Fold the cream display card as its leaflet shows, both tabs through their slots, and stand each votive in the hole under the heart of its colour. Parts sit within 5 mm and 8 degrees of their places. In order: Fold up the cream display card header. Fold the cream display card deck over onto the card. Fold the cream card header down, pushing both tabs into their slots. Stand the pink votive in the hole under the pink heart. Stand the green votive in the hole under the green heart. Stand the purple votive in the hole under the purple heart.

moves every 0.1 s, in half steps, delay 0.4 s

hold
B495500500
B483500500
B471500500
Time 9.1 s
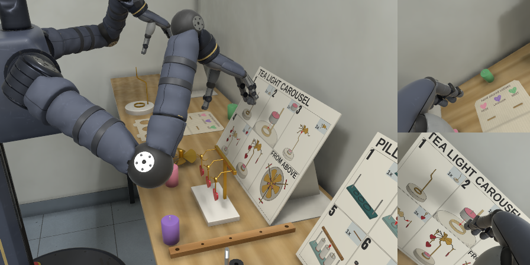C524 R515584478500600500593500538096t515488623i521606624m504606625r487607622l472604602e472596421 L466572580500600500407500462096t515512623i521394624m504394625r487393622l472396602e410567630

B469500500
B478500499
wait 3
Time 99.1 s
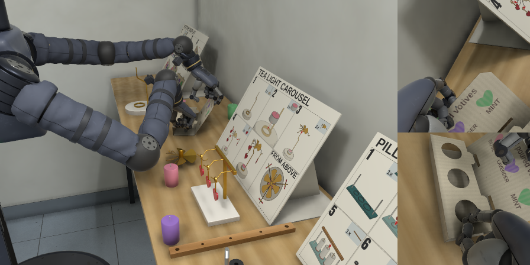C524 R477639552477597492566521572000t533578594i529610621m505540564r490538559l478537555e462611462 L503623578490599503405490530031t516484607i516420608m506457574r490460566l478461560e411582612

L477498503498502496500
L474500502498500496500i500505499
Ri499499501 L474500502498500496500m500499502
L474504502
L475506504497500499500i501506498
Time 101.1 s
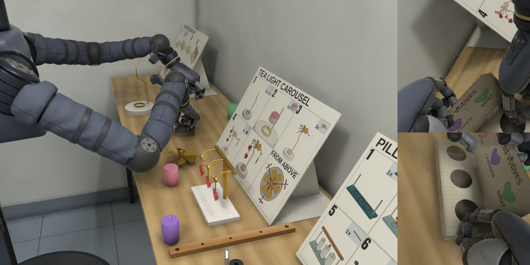C524 R479639552471595494559523578000t533578594i529610621m505540564r490538559l478537555e462611460 L488619579501600501405501531030t516484607i516422607m506456575r490460566l478461560e396585624

R473434496 L504454521i499495501m501501498
R463442490 L502466517
R466458486 L502482508
R474470489
R487486496
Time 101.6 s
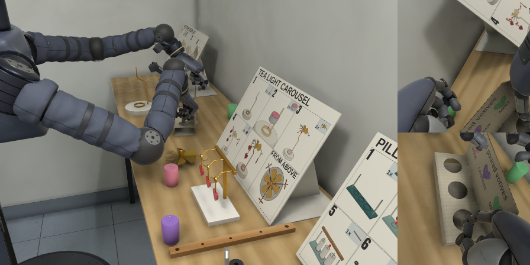C524 R475626552469595492558526577000t533578594i529609622m505540564r490538559l478537555e464606463 L492608583500600500405500531029t516484607i516423607m506456575r490460566l478461560e399579623

R496496500
hold
hold
hold
hold
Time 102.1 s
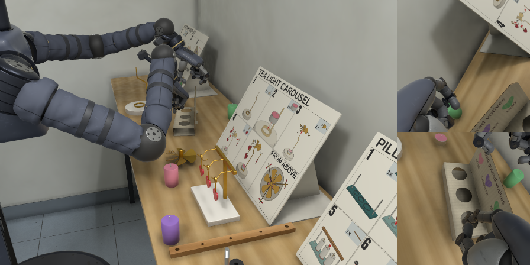C524 R470619549469595492558526577000t533578594i529610622m505540564r490538559l478537555e465604463 L492606584500600500405500531030t516484607i516422607m507456574r490460566l478461560e399578623

hold
L497500499
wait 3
Rt499497504m500499501
Rt498480520i498499501m500499517
Rt492453530i496498502m500516546r500501503l500501501
Rt487430526i496496503m500544557l501500501
Rt486434511i497497502m501564541r500502506l501501504
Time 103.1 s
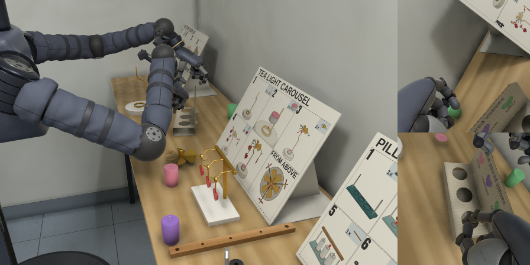C524 R470619549469595491558526577000t533578594i529610622m505540564r490538559l478537555e465604463 L492606584500600500405500531030t516484607i516422607m507456574r490460566l478461560e399578624

Rt489453499m501551516
Rt494476495m501528501
Rt497490497
Rr500501501l500501501
Lt500501502i500498503m500500501
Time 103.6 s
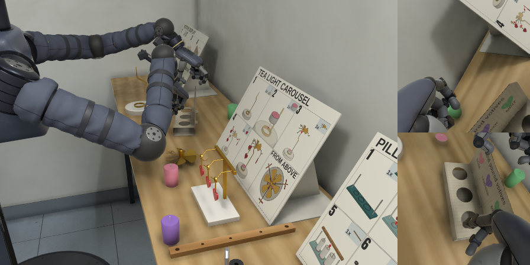C524 R470619549469595491558526577079t519504627i524607624m506590626r490539564l479538557e465604463 L492606584500600500405500531030t516484607i516422607m507456574r490460566l478461560e399578624

Lt502506510i501491512m499498516
Lt502515515i502481516m498486536
Lt498523514i505476512m499454547
Lt497520507i506485505m501442533
Lt500512500i506495500m502458513
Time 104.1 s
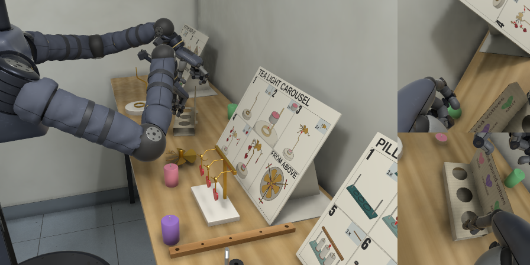C524 R470619549469595491558526577096t515488623i524604625m506606625r490540566l479539560e465604463 L492606584500600500405500531032t516485608i516420610m507456575r490460566l478461560e399578624

Lt500505499i503499500m501477501
hold
hold
hold
hold
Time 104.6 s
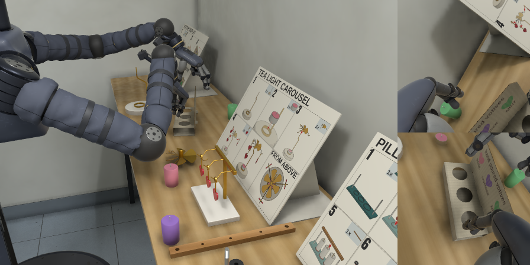C524 R470619549469595491558526577096t515488623i524604625m506606625r490540566l479539560e465604463 L492606584500600500405500531096t516510624i523397625m506400626r490460566l478461560e399578624

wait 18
R501482493498494496500t500506502i500497501m500498500 L517492507496494502500t500494502i500503501m500502500
R501464484498486492500t500516502i500489501m500489500 L539486514490486503500t500485501i500511501m500511499
R502450470496478488500t500516501i500489500m500488500 L555484519486480503500t500485501i500511501m500511500
R504444455495470487500i500491499m500488500 L564484523481476503500t500490500i501512500m500511500
R503446449496466484500t500508499i500491499m500488500e525456462 L565488525479472502500t500492499i501511499m500512500
